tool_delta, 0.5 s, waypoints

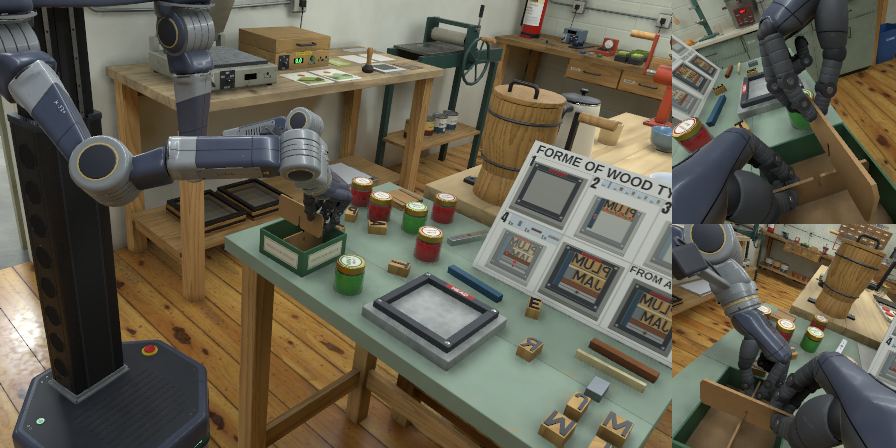R 7 494 996, -17 94 31, 69 -11 72, 0, tips 15 39 124, 24 52 125, 6 52 126, -10 43 56, -22 41 51. L 13 563 1066, -18 93 -33, -79 6 61, 0, tips 15 -39 124, 24 -51 126, 6 -53 125, -10 -43 56, -22 -42 51. Base. Camera 615, 5 46 89, 100 -10 0

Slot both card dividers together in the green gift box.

R501517513500499499500t501514495i498492496m500493497r500500500l501499501 L500500503500500500500t502486494i498508497m500506497r500500500l501501501 B500500500
